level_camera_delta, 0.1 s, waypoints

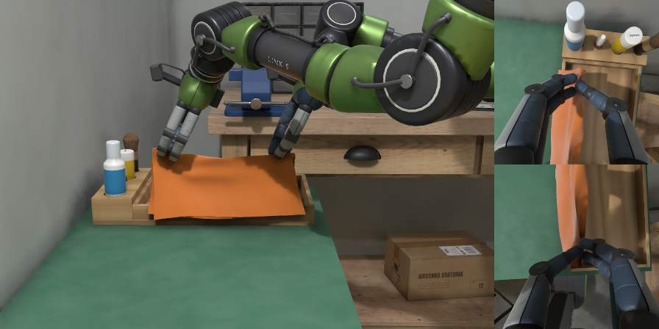R 56 229 982, -44 90 0, 1 0 100, 0, tips 0 0 143, 12 12 145, -12 13 146. L -132 230 991, -43 90 0, 1 0 100, 0, tips 0 7 145, 12 -8 146, -12 -6 146. Base. Camera 352, 0 25 97, 100 0 0

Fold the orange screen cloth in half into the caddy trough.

R501523530501500501500t500505498i500497499m500495499 L500522530501500502501t500492496i500506497m500507497 B500500500
